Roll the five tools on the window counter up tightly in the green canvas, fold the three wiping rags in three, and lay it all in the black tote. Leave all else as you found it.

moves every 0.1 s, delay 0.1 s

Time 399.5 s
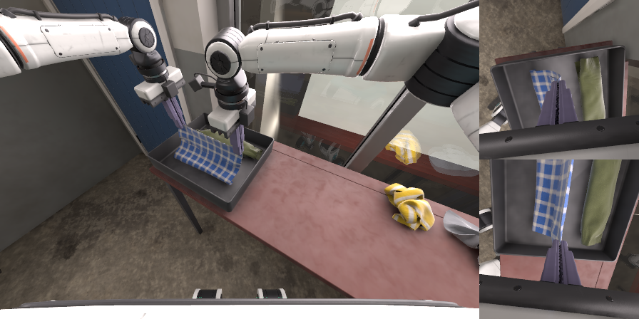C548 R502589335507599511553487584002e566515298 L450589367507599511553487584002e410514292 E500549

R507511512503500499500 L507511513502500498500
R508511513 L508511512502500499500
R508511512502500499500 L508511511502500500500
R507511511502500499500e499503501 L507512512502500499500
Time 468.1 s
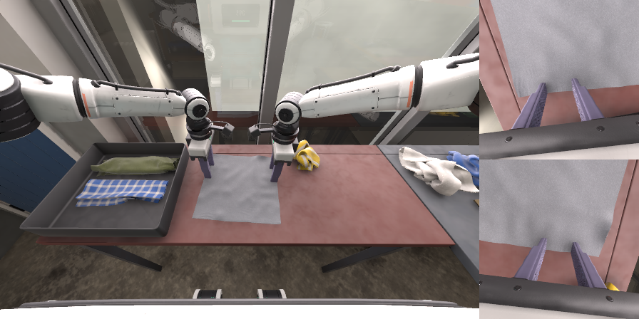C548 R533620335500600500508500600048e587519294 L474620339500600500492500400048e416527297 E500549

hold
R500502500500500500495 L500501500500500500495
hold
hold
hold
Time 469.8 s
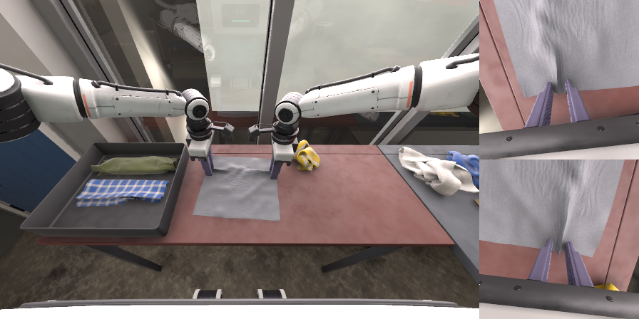C548 R532620335500600500508500600024e587519295 L474620339500600500493500400024e416528298 E500549

hold
R501501500500500500495 L500501500500500500495
hold
hold
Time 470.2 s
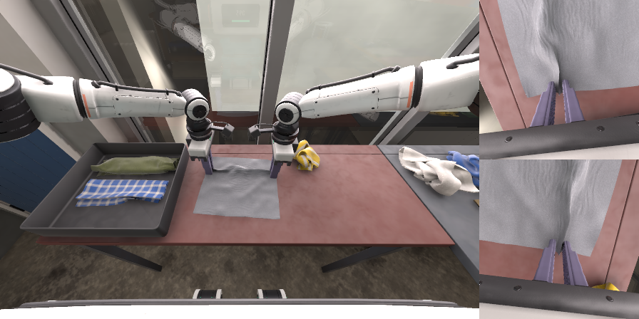C548 R533620335500600500508500600014e587519294 L474620339500600500493500400014e416528298 E500549

R500501501500500500493 L500501500500500500493
R500502501500500500493 L500501500500500500493
R500501500500500500495 L500501500500500500495
hold
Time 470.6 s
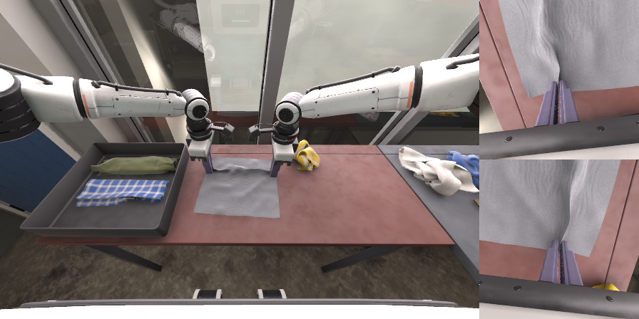C548 R533620335500600500508500600005e587519295 L474620339500600501493501400002e416528298 E500549

hold
hold
hold
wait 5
R500493500 L500492500
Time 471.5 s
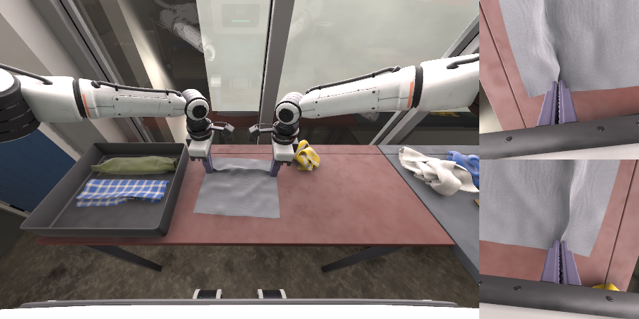C548 R533620335500600501508499600002e587519294 L474620339500600501493501400002e416528298 E500549

R501484499 L499483499
R501478499 L499477499e497486497
R500476498 L498476498e496485496
R500473498 L498473498499500500500e495485495
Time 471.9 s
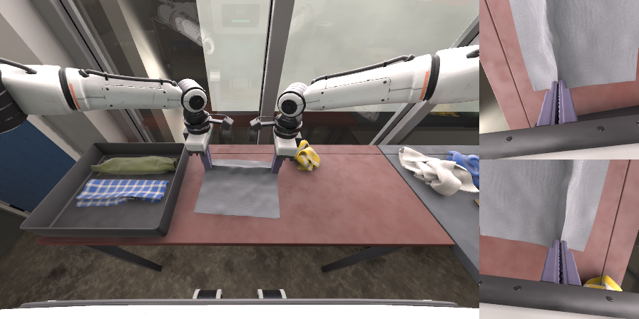C548 R533613334500600501508499600002e588516293 L473613339500600501493501400002e415524297 E500549

R500470497 L499470498e496485495
R500467497 L499467498500501500500e497484495
R499465496499501500500 L499465497e496484494
R499465496 L498465497e497484494
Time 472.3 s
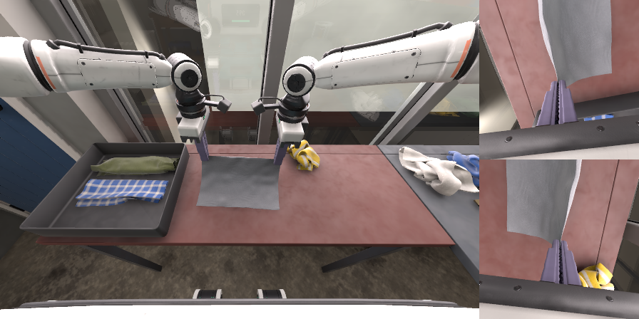C548 R533599333500600501508499600002e590510290 L473599338500600501492501400002e413517294 E500549

R498465497 L498465498e498484494
R497464497500501499500 L497464500500502500500e498485494
R495463496501503499500 L495463501501503500500e497485493
R492463496502503500500 L492463502501503500500e496486492
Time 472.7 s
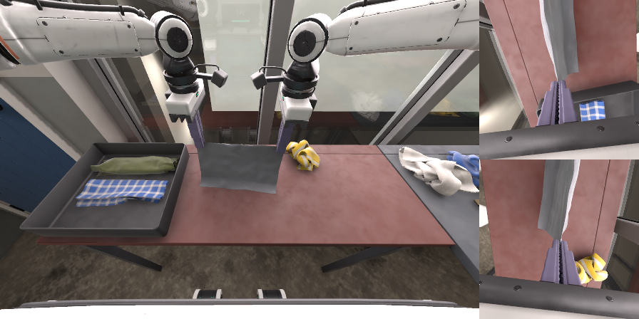C548 R532583331500600501510499600002e590503287 L472583337500600501490501401002e412510292 E500549

R489464496502503500500 L490464503501503500500e496487492
R487467497501503500500 L488467504501503500500e495488492
R485472498501503500500 L486472505502503500500
R481477499501504500500 L483477507502504500500
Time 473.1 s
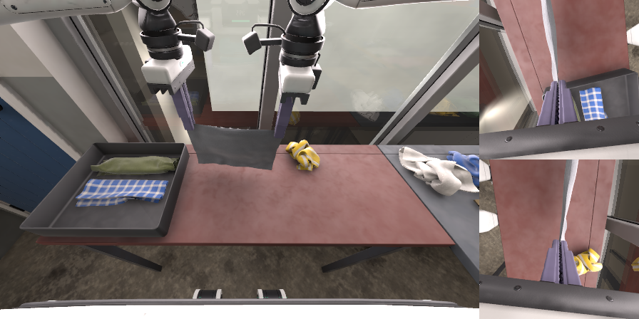C548 R527568330500600503514497599002e588495284 L467568339501600503486503401002e410504288 E500549

R477481500501505499500e478489500 L478481509501505500500
R471484500502505499500e472489501 L472484510501506500500
R466486500502506500500e470491501 L469486511502506500500
R465489500502506500500e469494502 L468489512502505500500
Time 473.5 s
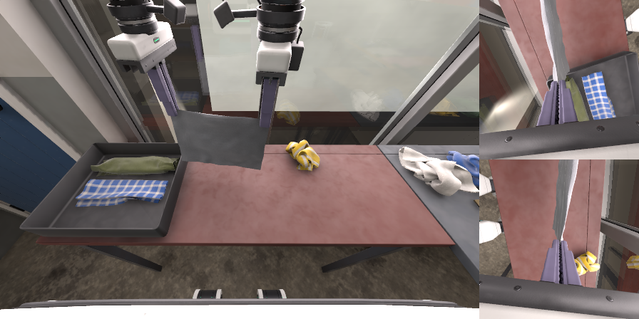C548 R515560330502600505521495598002e578490284 L456559342501600505478505403002e406503285 E500549

R466492500502505500500e469496502 L468492511502505500500
R468496500501504500500e471499502 L470496510501504500500
R469498500501504500500e472501502 L472498509501503500500
R470499501501504501500e472502501 L473499508501503500500
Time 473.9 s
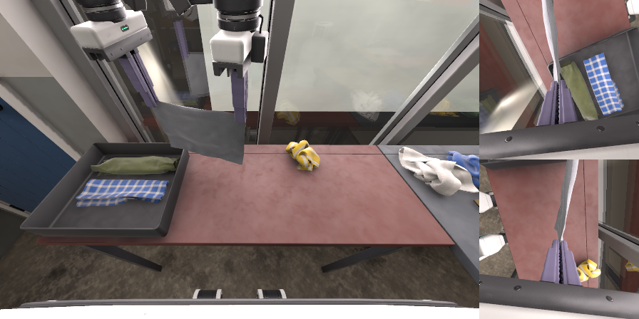C548 R501557330503600507529493596002e564489285 L443556347503600507472507404002e400504282 E500549

R471499501501503501500 L472499507501504501500
R471499500501503500500 L472499507501503501500
R471500500501503500500 L474500507501503500500
R472500501501503500500 L474500506501503500500
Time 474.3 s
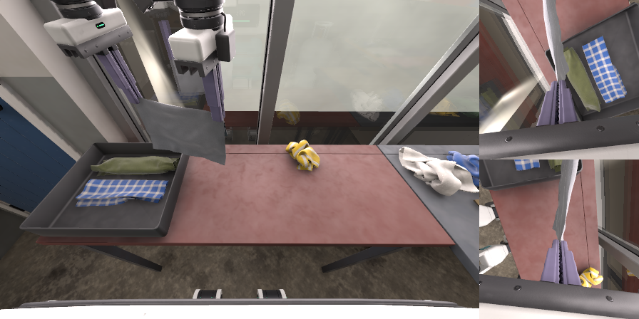C548 R488556330503600508533492594002e551490285 L431556351502600508467508406002e396506280 E500549

R474500501500503500500 L476500505501503500500
R484500500500502500500 L485500503e497499497
hold
hold
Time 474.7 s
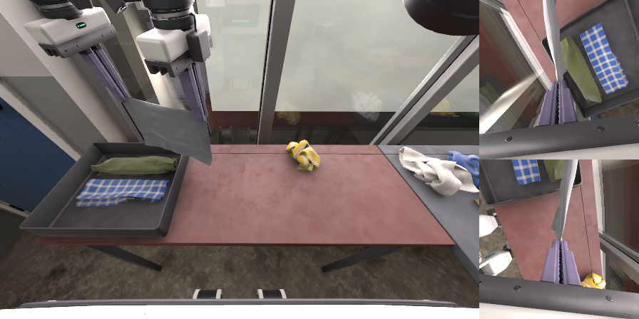C548 R479556330504600508536491593002e541494285 L422556352503600508464509407002e394507279 E500549

hold
hold
hold
B500500507
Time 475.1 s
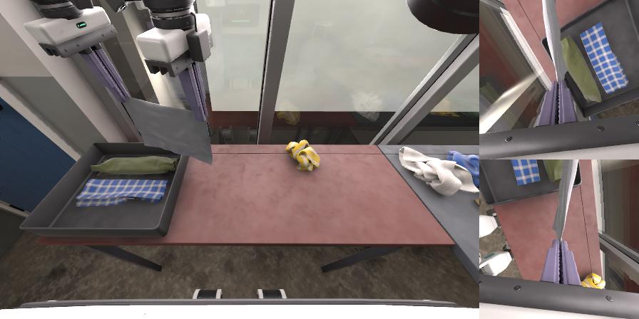C548 R479556330503600508536491593002e541494285 L423556352503600509464509407002e394507279 E500549

B500500521
R498500500 L499500499 B500500538
L498500499500500499500 B500500552
L498500499 B500500562
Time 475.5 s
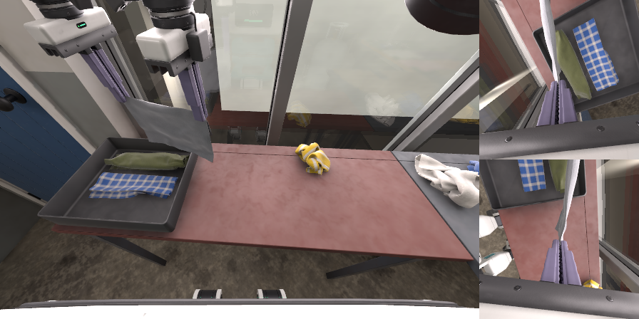C548 R479556330503600508536492593002e542494284 L423556352503600509464509407002e395507281 E500549

B500500566
B500500565
B500500559
B500500548
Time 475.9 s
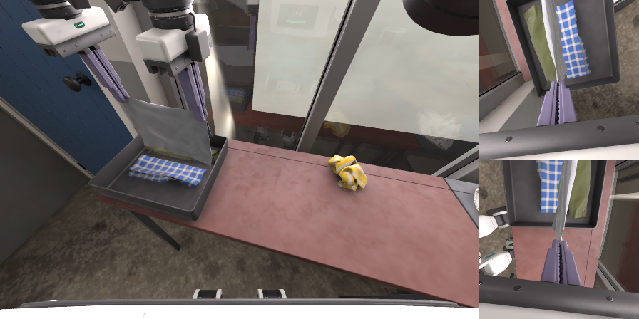C548 R479556330503600508537491593002e542494284 L422556352504600509464509407002e395507281 E500549

B500500533
L501500501499500501500 B500500516
R502500500 L502500501
hold
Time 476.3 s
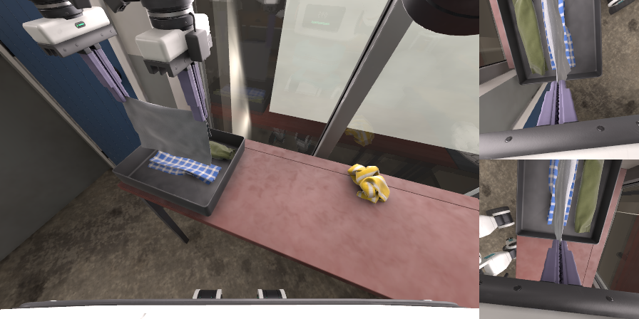C548 R479556330504600508537491593002e540494285 L423556352503600508463509407002e394507279 E500549

hold
hold
hold
hold
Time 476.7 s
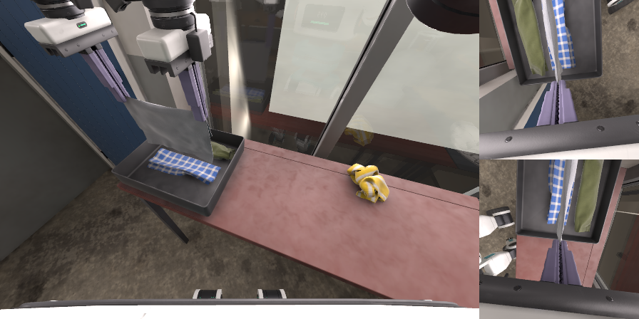C548 R479556330503600508537491593002e541494285 L423556352503600508464508407002e394507279 E500549

hold
hold
hold
hold
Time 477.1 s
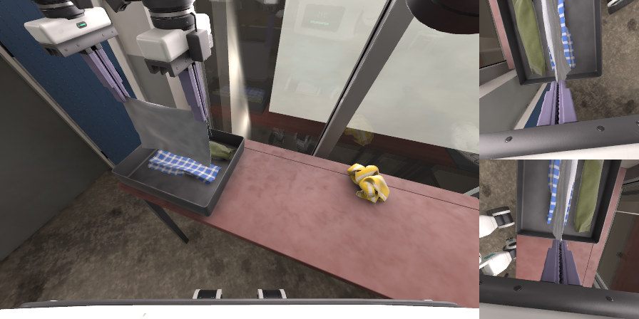C548 R479556330503600508537491593002e541494285 L423556352503600508464508407002e394507279 E500549

hold
hold
hold
hold
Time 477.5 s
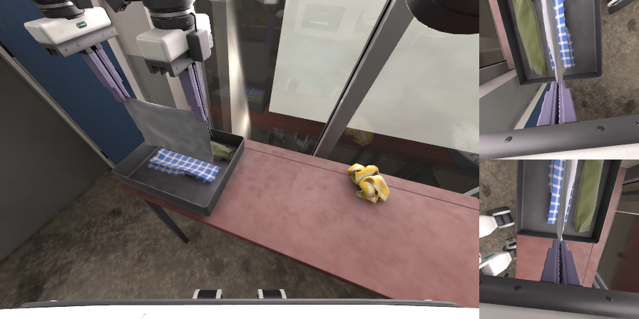C548 R479556330503600508537491593002e541494285 L423556352503600508464508407002e394507279 E500549

hold
hold
hold
hold
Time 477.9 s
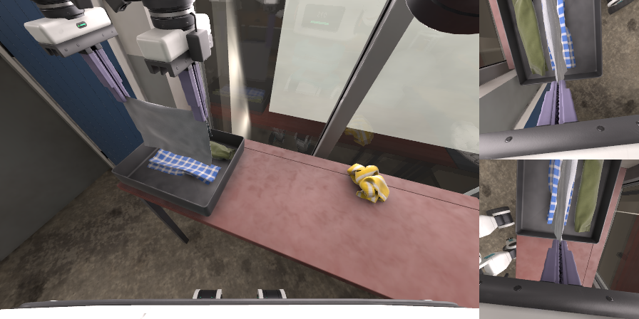C548 R479556330503600508537491593002e541494285 L423556352503600508464508407002e394507279 E500549

hold
hold
hold
hold
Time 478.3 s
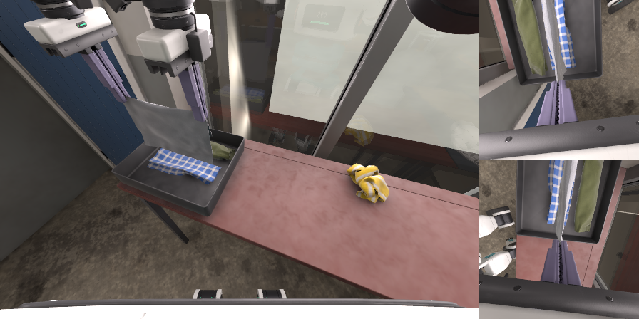C548 R479556330503600508537491593002e541494285 L423556352503600508464508407002e394507279 E500549

hold
hold
hold
hold
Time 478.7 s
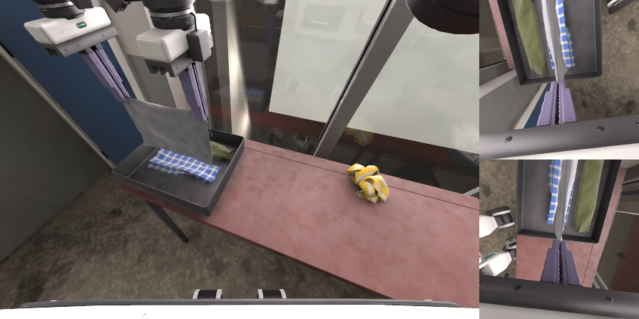C548 R479556330503600508537491593002e541494285 L423556352503600508464508407002e394507279 E500549

hold
hold
hold
hold
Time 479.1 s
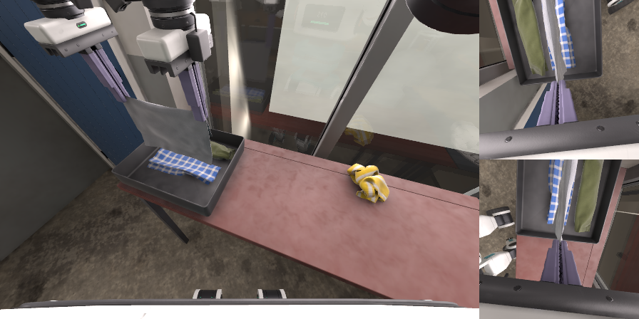C548 R479556330503600508537491593002e541494285 L423556352503600508464508407002e394507279 E500549

hold
hold
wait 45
R499511501499500500500 L500511502499500500500
R498521503498500501500 L499521503498500501500
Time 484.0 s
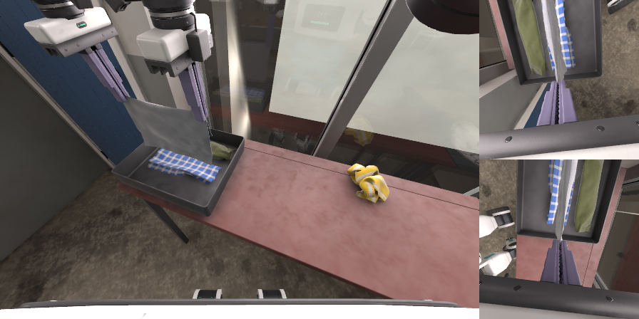C548 R479556330503600508537491593002e541494285 L423556352503600508464508407002e394507279 E500549

R498525503498500501500 L498525504498500501500
R499523502498500501500 L499523502498500501500
R499520501498500501500 L499520501
R499518500498500501500 L499518501498500500500
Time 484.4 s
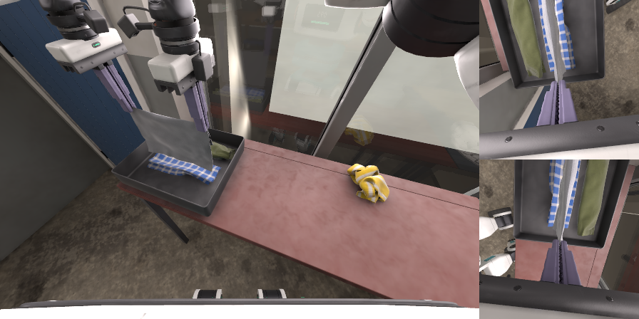C548 R478566331502600505537495593002e541499288 L422566353502600505463505407002e394511281 E500549

R499516499498500501500e500505503 L498516498497500501500
R499514497497500501500 L499514496497500501500
R498513493497500501500 L498512494497500501500
R496512492497500502500 L496513492497500501500e498501499
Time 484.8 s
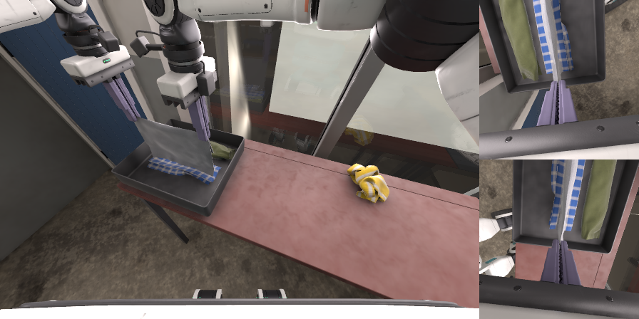C548 R478573331501600501537499593002e541502290 L422573353501600501463501407002e394514282 E500549

R495513489496500502500 L495514489496500502500
R495514486495499502500 L495513486496500502500
R494514484496499502500 L494514484496500502500
R493514483496500501500 L494515483495500501500
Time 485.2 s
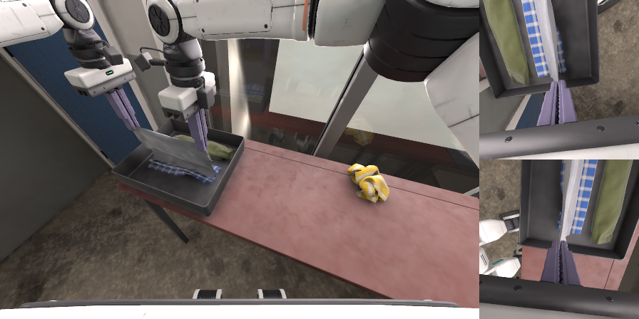C548 R476579326498600496537505593002e542505292 L420579348498600496463495407002e393515281 E500549

R494515483496500501500 L494515483495500501500
R494515484496500501500e499503501 L494515484496500501500
R494515485497500501500 L494515484497500501500
R494515485497500501500 L494515485497500501500
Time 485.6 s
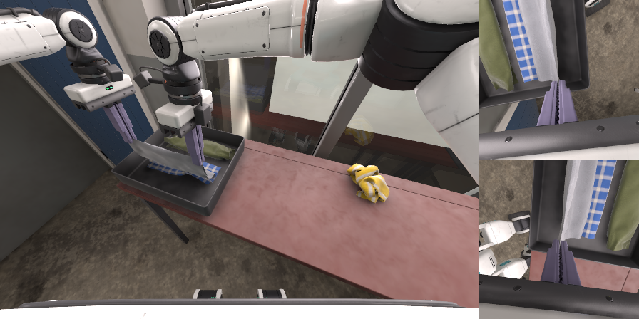C548 R473585319496599490537511592002e542507293 L417585341496599490463489408002e389517279 E500549

R494515485497500502500 L494514485497500501500
R494514486497500502500 L495514486497500501500
R495513485497500501500 L494514486497500501500
R494514485497500501500 L494514485498500501500
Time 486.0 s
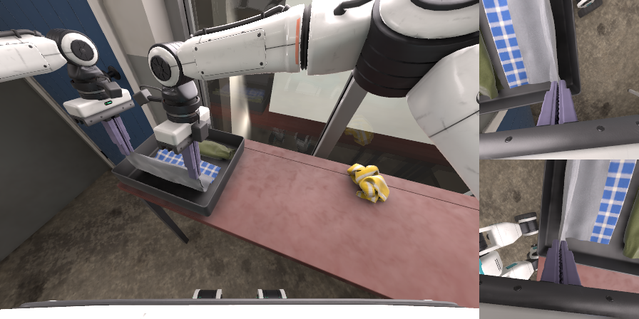C548 R470592312494599486537515592002e542510294 L414592334495599486463485408002e385520277 E500549

R494514486498500501500 L495514485498500501500e493503493
R495513486498500501500 L495513486498500501500e494501493
R495513486498500501500 L494513487497500501500
R495512487498500501500 L495512487
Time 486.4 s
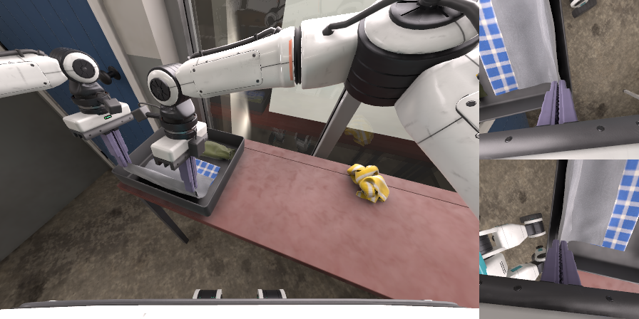C548 R468598306493598482536519591002e542513295 L412598328493598483463481409002e382522274 E500549

R497508492 L497507492
L499502497
L501500500499500500500
hold
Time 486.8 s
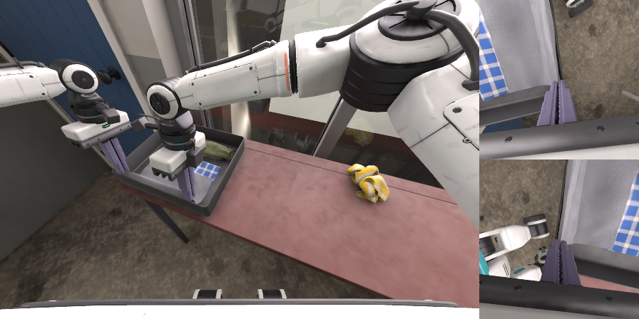C548 R467601302492598481536521591002e541515295 L410601324493598481463480409002e380523272 E500549

hold
hold
R502500506498500500500 L502500506499500501500
R505500511497500501500e502504502 L504500511498500501500
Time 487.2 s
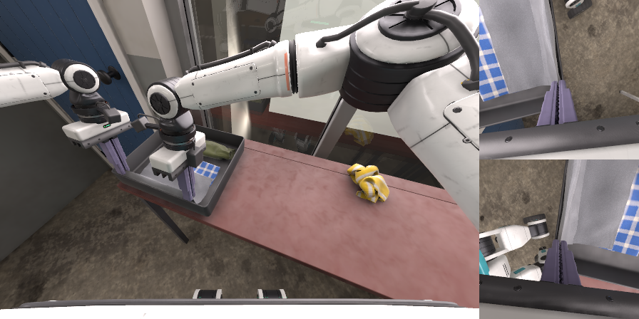C548 R467601302492598481536521591002e541515295 L411601325493598480463479409002e381523272 E500549

R506500513497500501500 L505501513497500502500
R505500513497500501500 L504501512497500502500
R503502511496500502500 L504501511496500502500
R504504510496500502500 L504503511496500501500
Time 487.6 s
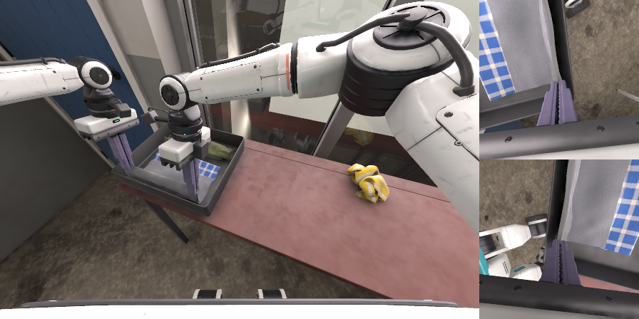C548 R469601307491597476536525590002e542517296 L412601330490597476464474410002e387523279 E500549

R504505510496500502500 L504506510496500502500
R504507510496500501500 L504507510496500502500
R505509512495500501500 L505509512496500502500
R505510513495500502500 L505510514495500502500
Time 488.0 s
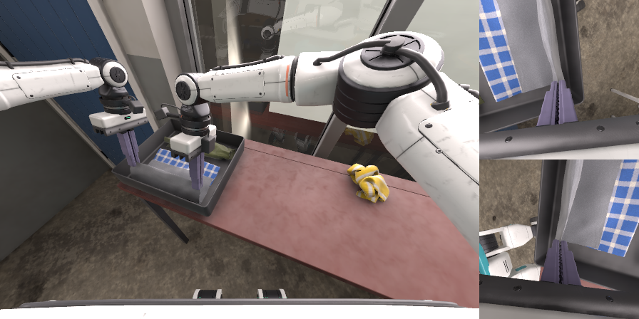C548 R470603312488595470535532588002e543523298 L414604334488595470465468412002e395525286 E500549

R505511513495500502500 L505511514495500502500
R505511513495500502500 L505511513495500502500
R504509512496500502500 L504510511496500502500
R504508511497500501500 L504508510497500502500
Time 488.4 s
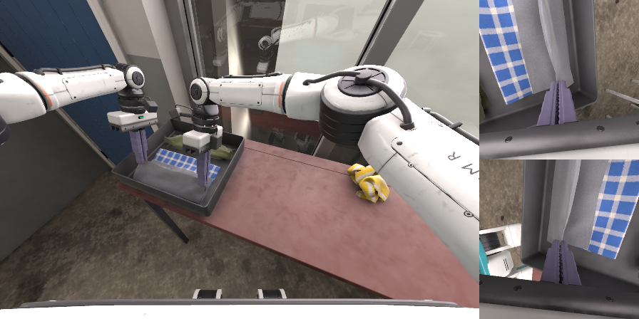C548 R473608318485591462534540585002e541531298 L417608340486592462466460415002e407531294 E500549

R503508509498500501500 L503507510498500502500
R503507508498500501500 L503507509498501502500
R503506508498500501500 L502507508497501502500
R502505506497500501500 L502506506497500501500
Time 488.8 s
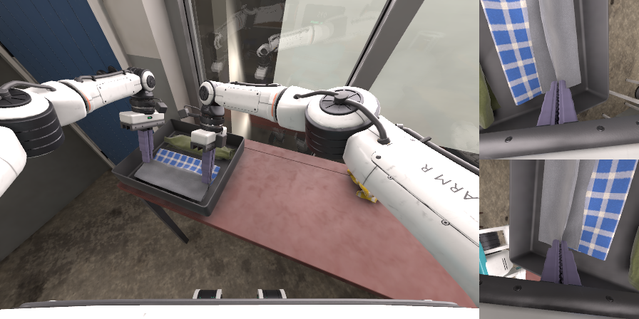C548 R474611322483590459533545583002e537537297 L418611344483590459467455417002e420537299 E500549

R502503503 L502503503
hold
R500500501
hold
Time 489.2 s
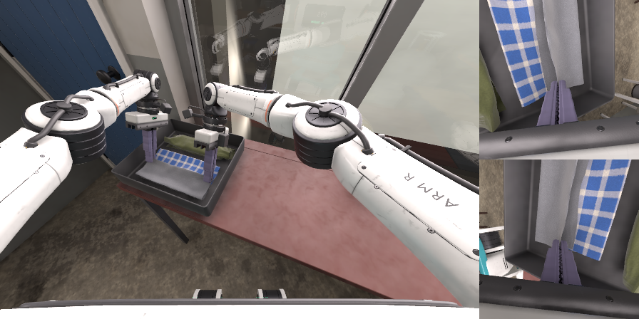C548 R475613323483588456533547582002e534541296 L419613346483588456467453418002e431543301 E500549

hold
hold
R500501500 L500501501
R500502502501500500500 L501502502501500500500
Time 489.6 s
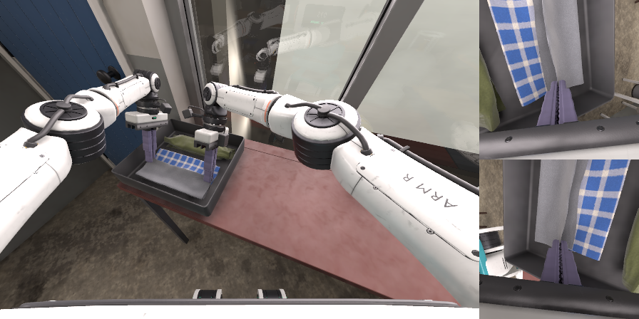C548 R475613324483588456533547582002e533541296 L419613346483588457467453418002e431543301 E500549

R501502502 L501502501
R501501501501500499510 L500501500501500499510
R500500499501500499507 L500500500501500499507
R499499498500500500514 L500499499500500500514
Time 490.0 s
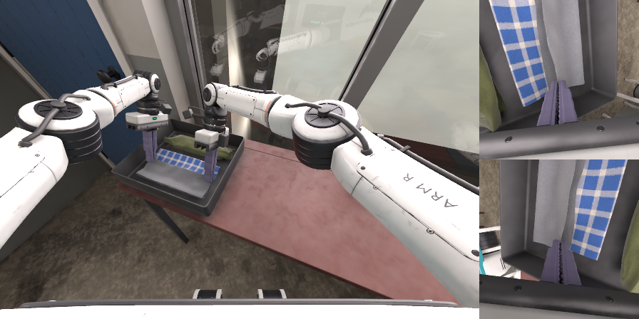C548 R475614324484589458533545583004e534541296 L419614346483589458467455417002e430542301 E500549

R500498499 L500499498
R500499499 L499499498500500500500
R499499499
hold
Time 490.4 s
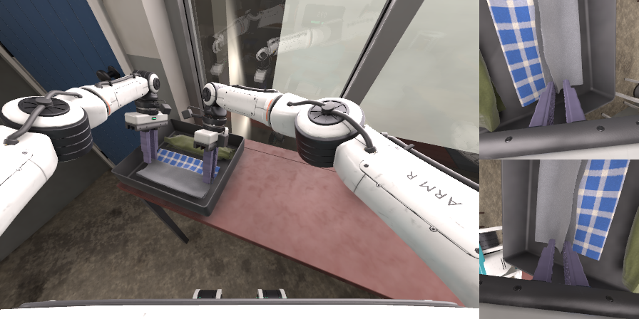C548 R475613324483589458533545583016e535540296 L419613346483589458467454417016e427541300 E500549

hold
L501500501
R501499502502500499500 L501498503502500499500
R502497505504500499500 L502497505504500499500
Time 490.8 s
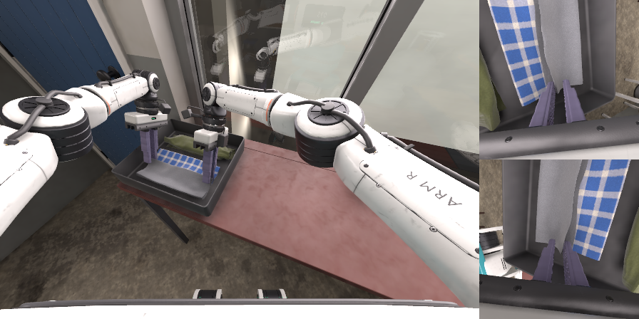C548 R475613324483589458533545583016e534540296 L419613346483589458467455417016e427541300 E500549

R503495507504500499500 L502495507504500498500
R504494508504500498500 L503494508504500498500
R504493509505500498500 L504493509505500498500
R503492509506500498500 L503492509506500498500
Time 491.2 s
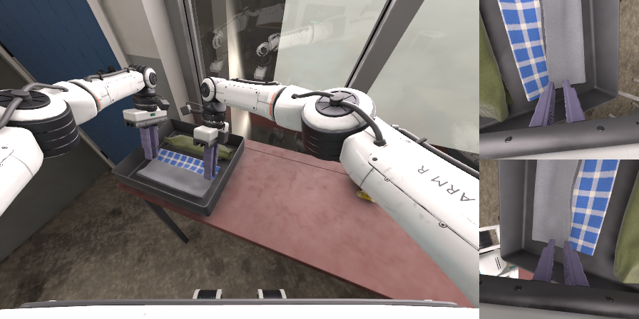C548 R477611327486592464534539586016e536537297 L420611349486592464466461414016e423538300 E500549

R502491508507500497500 L502491507506500498500e484485494
R502490505507500497500 L502489506507500497500e479481492
R501487503507500497500 L501488503508500496500
R502485501508500497507 L500486501508499496507
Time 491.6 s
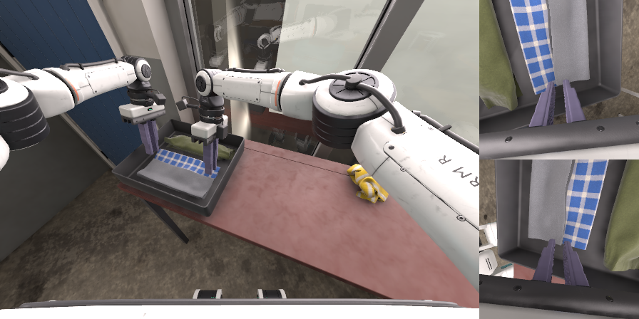C548 R478607330490596474536528589016e539531297 L421607352489596474464472411016e416532298 E500549

R501482499509500497500 L499482500509499496500
R502480498509500497500 L498479500509500497500
R503477499509500496500 L497476500509500497500
R503475498509500496507 L497475501509500496506
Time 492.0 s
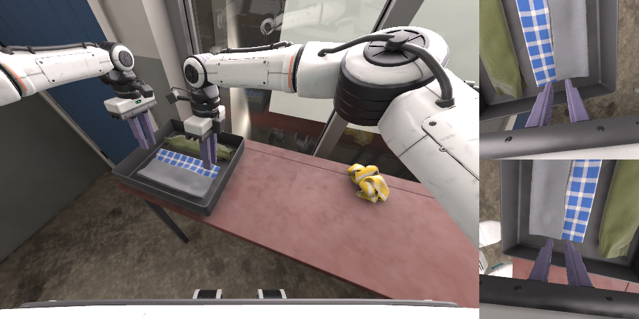C548 R478598330495599487537514592023e543521297 L421598352494599487463486408023e403524291 E500549

R503472498509500497500 L496472501509500496500
R502472498508500497500 L496472500508500496500
R502483498 L498482500
R501495499501500499500
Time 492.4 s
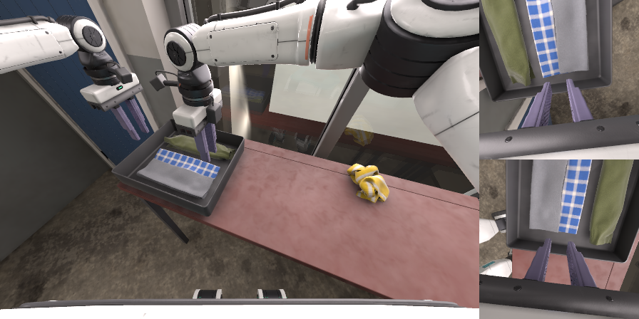C548 R479587329500600500537500593030e546510295 L419587353500600500463500407029e393519283 E500549

L500501501500500500500
Le500496499
hold
hold
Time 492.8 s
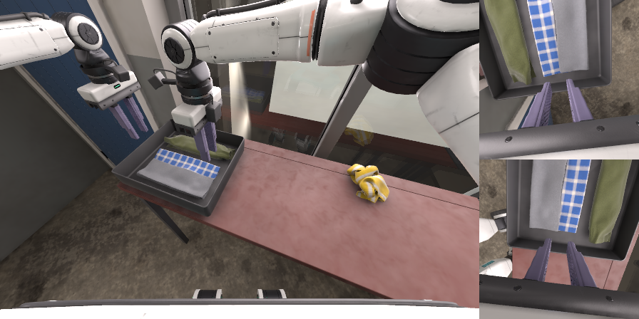C548 R480587329500600500537500593030e546509294 L419587353500600500463500407029e392518282 E500549

hold
hold
B500500496
B500500484
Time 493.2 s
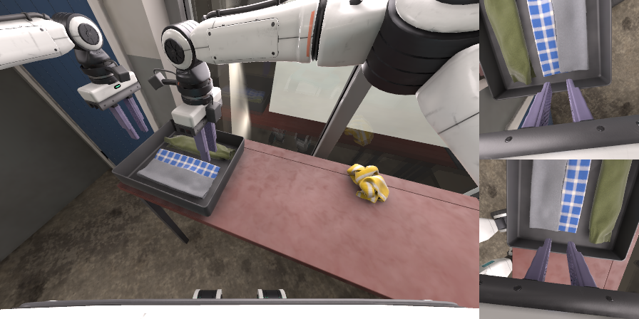C548 R480587329500600500537500593030e546509294 L419587353500600500463500407029e392518282 E500549

B500500467
L502500500 B500500452
R502500500 L503500501 B500500442
B500500436
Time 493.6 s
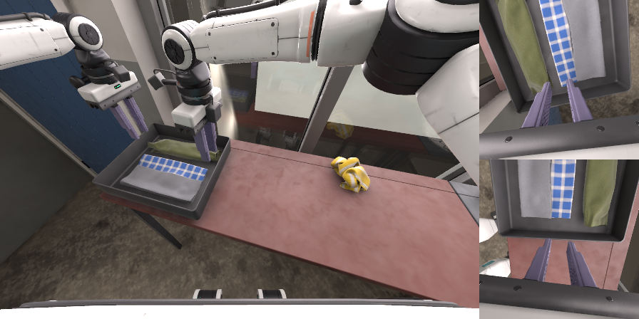C548 R480587329500600500537500593030e544509295 L419587353500600500463500407029e391518280 E500549

B500500434
B500500438
R500500500 B500500447
B500500460
